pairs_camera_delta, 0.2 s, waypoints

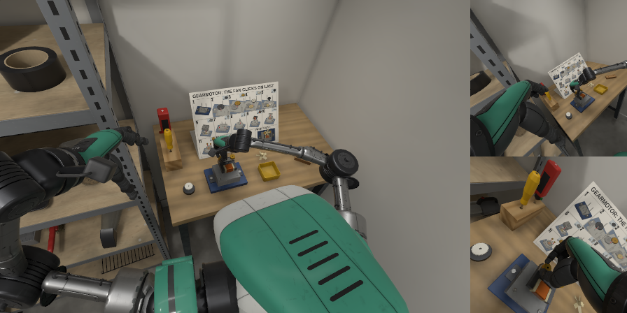R -61 5 932, -10 63 77, -52 -70 50, 5, tips 17 33 124, 16 61 125, 7 45 62, -10 42 56, -22 42 51. L -199 20 463, 23 43 88, 2 90 -44, 96, tips 15 12 123, 21 -106 124, 4 -106 125, -13 -107 122, -28 -104 102. Base. Camera 850, 11 -62 -77

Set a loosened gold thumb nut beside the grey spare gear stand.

R: position x=+2 y=-4 z=-2 rotation rx=+0.8 ry=-5.1 rz=-6.1 grip=-5 thumb thumb_x=-3 thumb_y=+12 thumb_z=-4 index index_x=+1 index_y=-11 index_z=-3 middle middle_x=+0 middle_y=+0 middle_z=+1 ring ring_x=+0 ring_y=-1 ring_z=+0 little little_x=+0 little_y=+0 little_z=+0 | L: position x=+1 y=+1 z=+0 rotation rx=+0.0 ry=-0.1 rz=+0.0 | base forward=+0 left=+0 turn_left=+0.0
